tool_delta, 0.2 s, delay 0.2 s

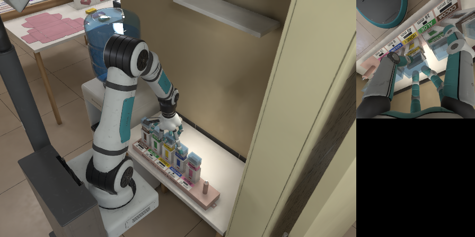R -11 997 956, 3 100 4, 67 -6 74, 28, tips 0 -22 146, 89 -29 145, 13 18 146, -13 18 146, -95 -31 143. Base. Camera 1185, 2 68 74, 100 -3 0

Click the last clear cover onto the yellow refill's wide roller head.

R500498516500500500485t500525485i500500500m493479488r507479489l495499497
